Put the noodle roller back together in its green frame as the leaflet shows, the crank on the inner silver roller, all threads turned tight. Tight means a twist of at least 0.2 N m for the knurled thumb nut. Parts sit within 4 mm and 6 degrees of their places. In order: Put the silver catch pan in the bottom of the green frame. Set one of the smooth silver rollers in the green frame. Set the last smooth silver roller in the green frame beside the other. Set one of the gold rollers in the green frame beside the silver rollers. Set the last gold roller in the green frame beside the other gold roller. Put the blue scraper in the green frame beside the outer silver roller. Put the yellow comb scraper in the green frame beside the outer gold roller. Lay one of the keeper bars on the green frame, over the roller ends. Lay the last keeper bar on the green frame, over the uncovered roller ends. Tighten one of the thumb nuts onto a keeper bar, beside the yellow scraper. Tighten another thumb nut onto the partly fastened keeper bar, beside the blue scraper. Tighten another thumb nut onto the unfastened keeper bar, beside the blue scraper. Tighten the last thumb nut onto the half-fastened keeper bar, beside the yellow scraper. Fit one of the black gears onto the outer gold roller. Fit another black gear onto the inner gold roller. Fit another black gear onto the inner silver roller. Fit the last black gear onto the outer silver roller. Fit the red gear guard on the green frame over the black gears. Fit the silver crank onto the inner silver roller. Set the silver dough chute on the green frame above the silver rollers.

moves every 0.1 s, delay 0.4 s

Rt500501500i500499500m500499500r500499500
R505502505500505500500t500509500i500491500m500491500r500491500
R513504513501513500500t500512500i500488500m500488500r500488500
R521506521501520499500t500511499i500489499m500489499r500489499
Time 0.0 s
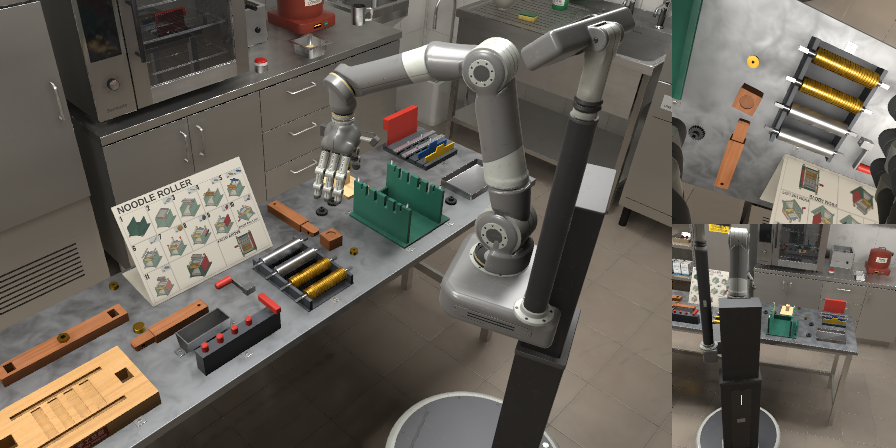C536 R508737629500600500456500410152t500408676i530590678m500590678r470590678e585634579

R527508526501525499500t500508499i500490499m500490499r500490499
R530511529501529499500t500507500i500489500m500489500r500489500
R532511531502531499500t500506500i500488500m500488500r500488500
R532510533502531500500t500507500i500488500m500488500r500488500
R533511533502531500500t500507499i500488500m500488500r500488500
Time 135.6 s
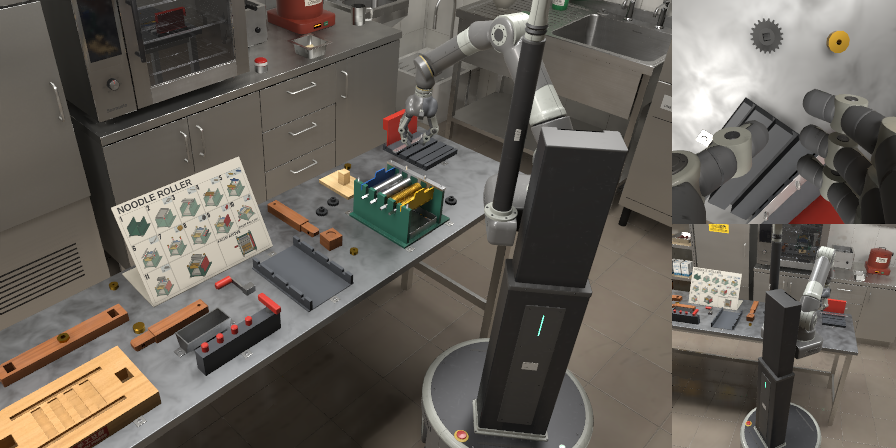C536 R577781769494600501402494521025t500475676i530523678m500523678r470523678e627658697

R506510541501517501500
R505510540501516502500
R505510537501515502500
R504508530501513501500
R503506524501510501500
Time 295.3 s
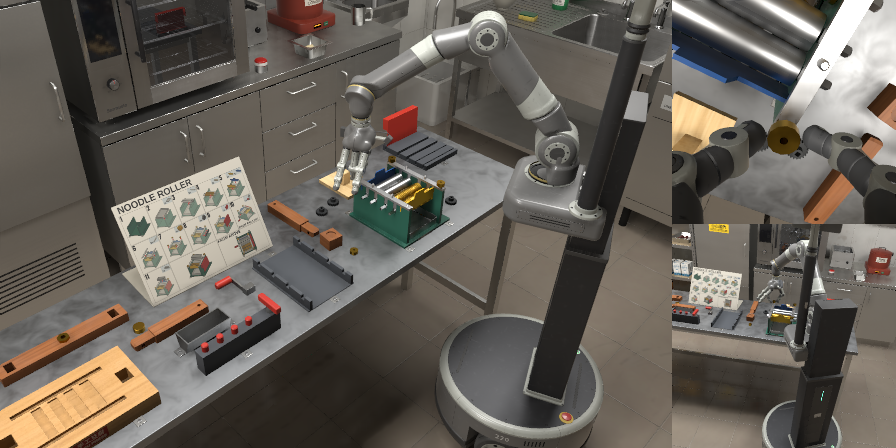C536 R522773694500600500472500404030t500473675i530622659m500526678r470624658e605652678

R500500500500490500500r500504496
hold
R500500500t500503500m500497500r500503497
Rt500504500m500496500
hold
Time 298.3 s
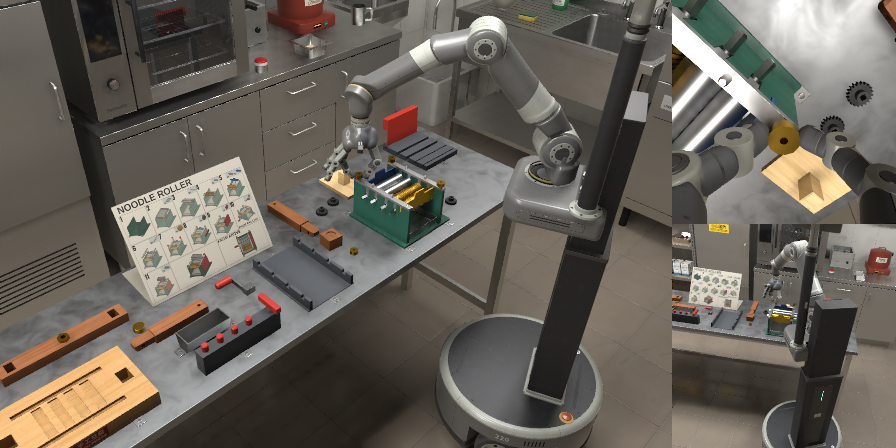C536 R522773694500600500401500517021t500477675i530597675m500521678r470610669e603653668

R501500500500552500500r500495503
R501500500500552499500t500504499m500491497r500498501e494507480
R501499500500551499500t500502499m500497499r500501499
R501500499500544500500t500499500m500501500r500503498
R501500499500507500500t500498500m500503500
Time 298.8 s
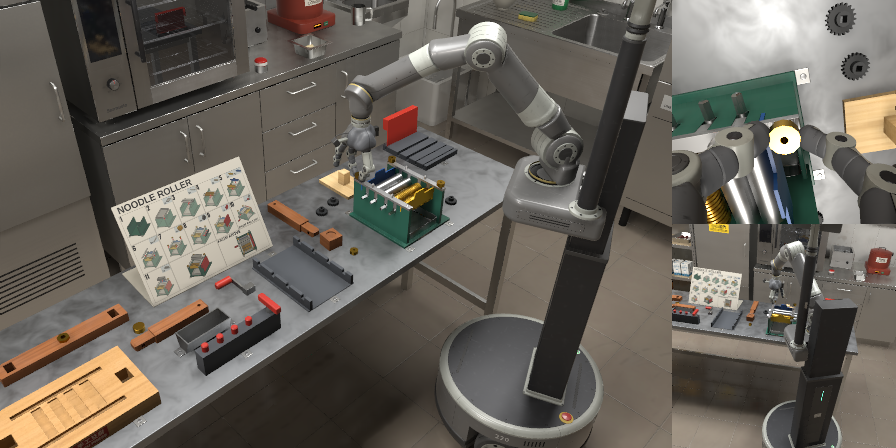C536 R522773694500600500460500592020t500477675i530595676m500521677r470604673e601654660

R501500500500468500500t500497500m500503500
R500500500500451500500
R500499499500448500500
R500499500500448500500i500502499r500501499
R500500500500448500500
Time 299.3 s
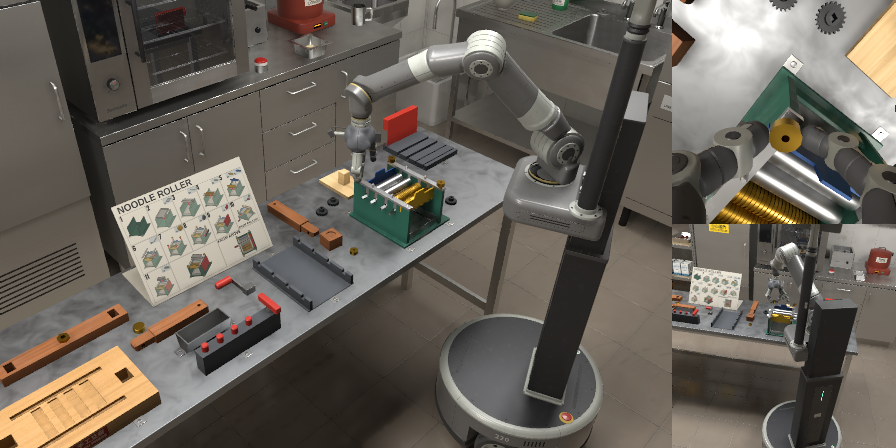C536 R522773694500600500512500599025t500476675i530595676m500524678r470605672e599657653

R500500501499448500500i500507497r500504497
R500500501499449500500t500499500i500517491m500501500r500511493
R500499501500449500500i500515492
R500499500500449500500i500515490r500510493e504498511
R501500500500449500500t500499500i500512491r500508494
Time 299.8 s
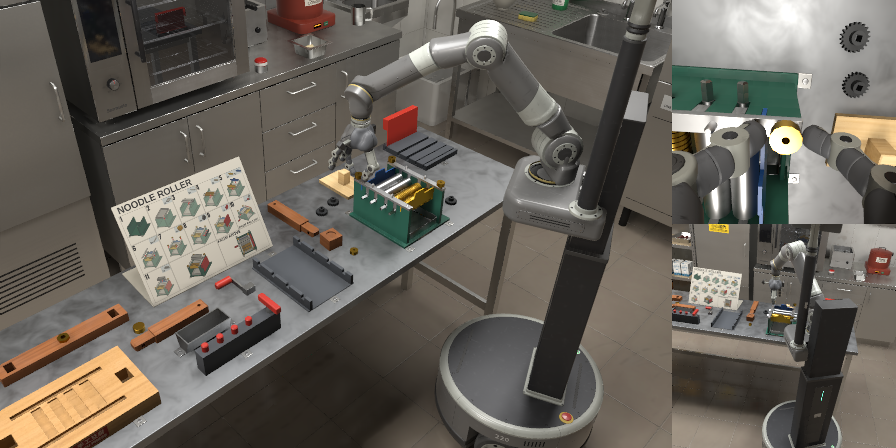C536 R522773694500600500423500564028t500474675i530596675m500525678r470606671e601654662

R501501500500449500500i500510492r500507494
R500500501500448500500i500508494
R500500500500449500500r500503497
R500500500500449500500r500504496
R500500500500449500500i500501499
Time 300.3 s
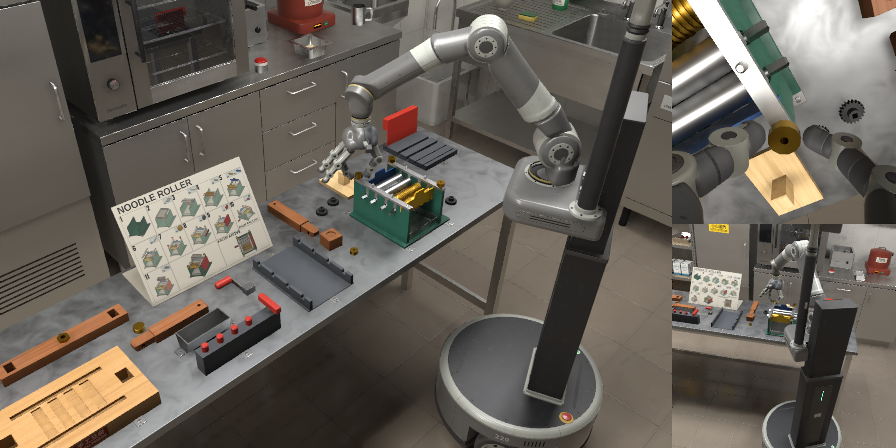C536 R522773694500600500404500471030t500473675i530618662m500526678r470621661e604653670

R500499501500449500500r500505496
R500500500500449500500t500503500m500496500r500504497
R500500500500449500500t500504500
R500500500500452500500m500496500
R500500500500470500500t500504499i500498501m500493498r500499500e500501505
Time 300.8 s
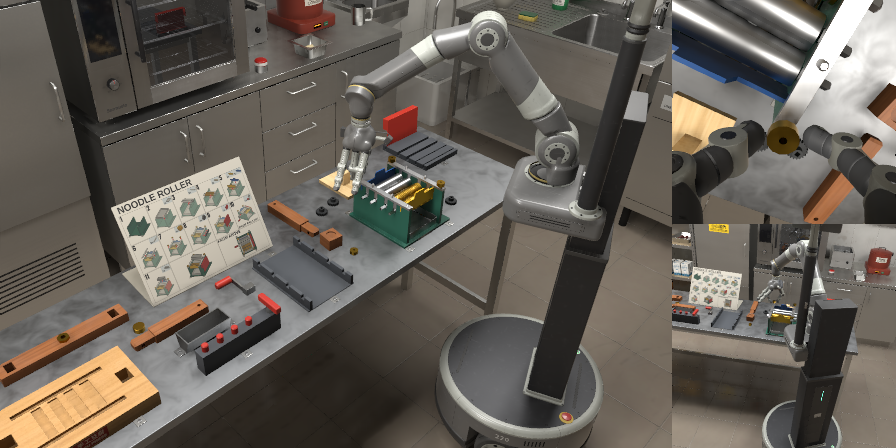C536 R522772694500600500472500404030t500472675i530624658m500526678r470621660e605652679

Rt500511496i500494505m500482493r500497503
Rt500517494i500493506m500475489r500493505
Rt500515494i500492506m500479491r500492506
R500499500500504500500t500514495i500492506m500481492r500492506
R500499500500522500500t500512496i500492506m500482493r500492505
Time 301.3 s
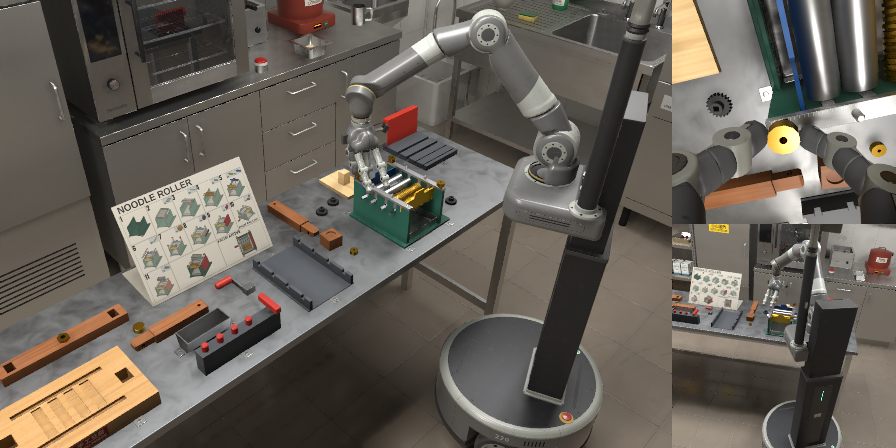C536 R522772694500600500546500411022t500475675i530623658m500521677r470621660e607653685

R500499500500542500500i500492505m500483494r500492505
R500499500500550500500t500511496i500492505m500484494r500492505
R500499500500552500500t500511497i500492505r500492505
R500500500500552500500t500510497i500492505m500485495r500492504
R500500500500552500500i500492504m500486495
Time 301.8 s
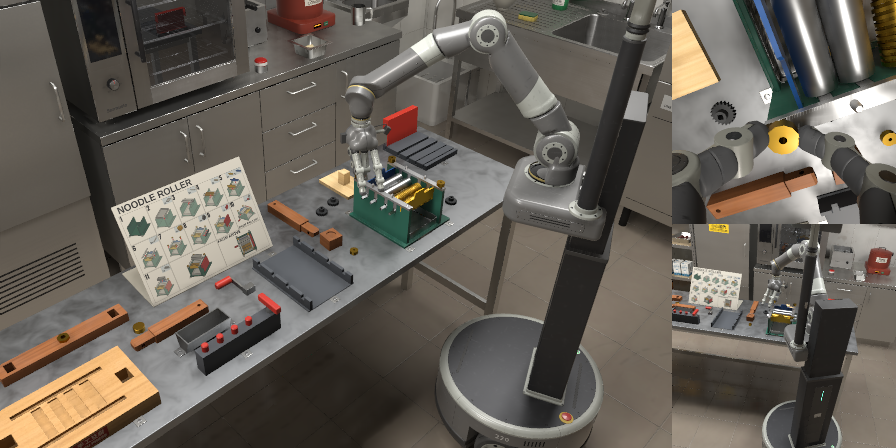C536 R522773694500600500524500403020t500477675i530612667m500520677r470610669e606653684

R500499500500551500500t500509497i500494503m500487495r500496502
R501500500500551500500i500496502m500488496r500496502
R501500500500551500500t500508497i500496502m500489496e496501483
R501499500500552500500t500507498i500497501r500497501
R501500500500552500500
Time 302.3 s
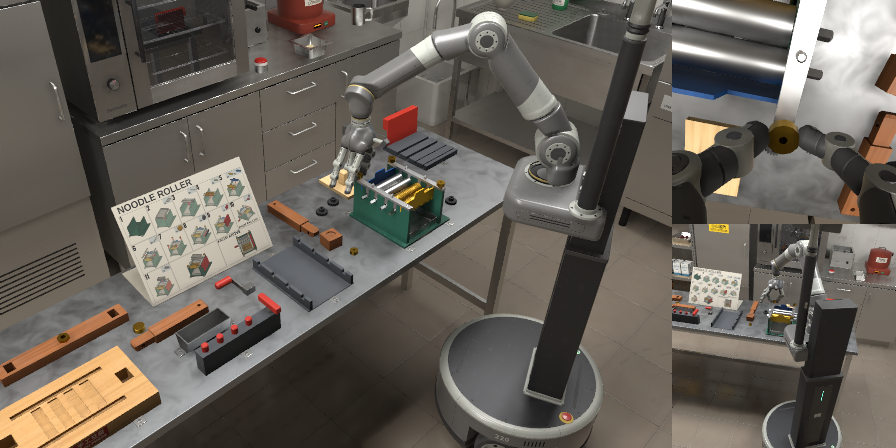C536 R522773694500600500432500427020t500477675i530599674m500520677r470599675e605652677

R501500500500551500500m500489496
R501499500500551499500t500506498
R501500500500552499500
R501500500500551500500
R501499500500551500500
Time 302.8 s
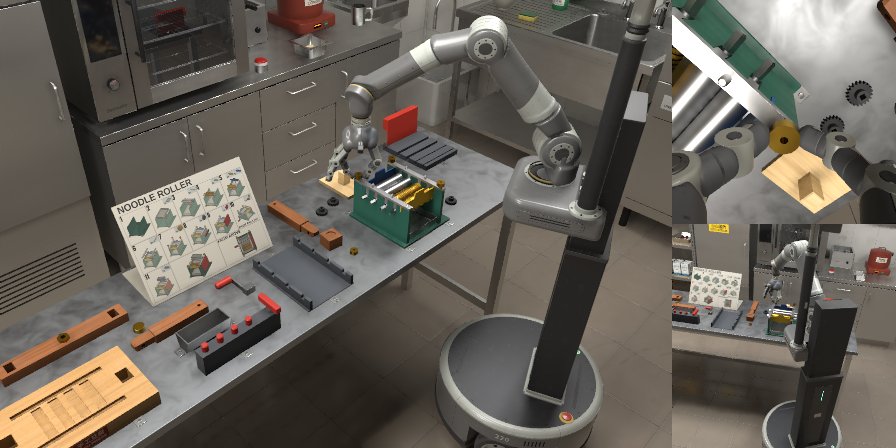C536 R522773694500600500404500527020t500477675i530594676m500521677r470595676e603653667

R501500500500552500500
R501500500500552500500t500505498m500491497e495506480
R501499500500551500500t500502499m500497499
R501500499500544500500t500499500m500501500
R501500499500507500500t500498500m500502500
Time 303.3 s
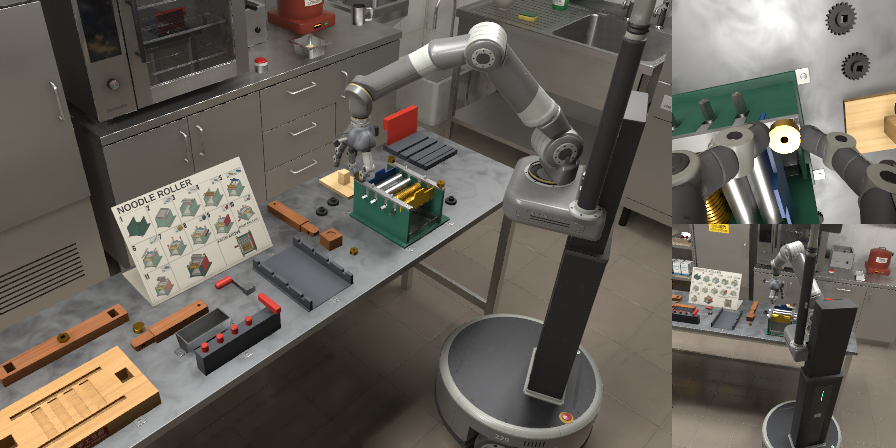C536 R522773694500600500461500592021t500477675i530595676m500521677r470595676e601655660

R501500500500468500500t500497500m500502500
R500499500500451500500m500501500
R500499500500448500500
R500500500500448500500
R500500500500448500500
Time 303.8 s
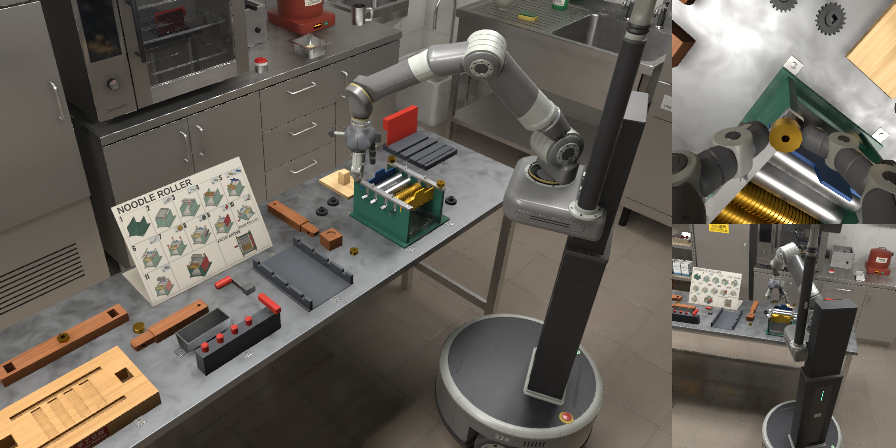C536 R522773694500600500512500599025t500476675i530595676m500523678r470595676e599657653

R500500501500448500500
R500500501500448500500i500507497r500507497
R500499500500449500500i500509496r500509496
R500499500500449500500i500509496r500509496
R501500500500449500500t500499500i500514491m500501500r500514491e502499512
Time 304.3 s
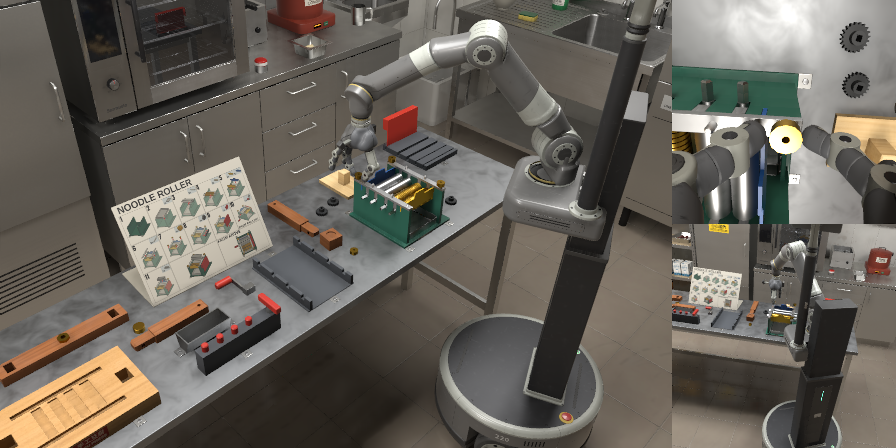C536 R522773694500600500423500564028t500473675i530595676m500525678r470595676e602654663

R500500500500449500500i500515490r500515490
R500500500500449500500i500515489r500515490
R500500501500449500500i500512491m500501500r500512491
R500500501500448500500t500499500i500508494r500508494
R500500500500448500500i500505496
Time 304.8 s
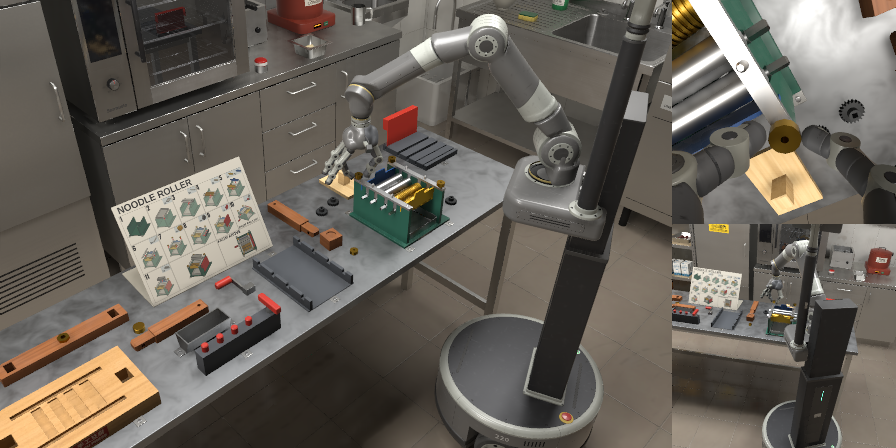C536 R522772694500600500404500471028t500473675i530608669m500525678r470608669e604652671

R500500500500449500500r500502498
R500500500500449500500t500503500m500496500r500501499
R500500500500449500500t500504500
R500500500500453500500m500496500
R500500500500471500500t500502500m500496499e500501504
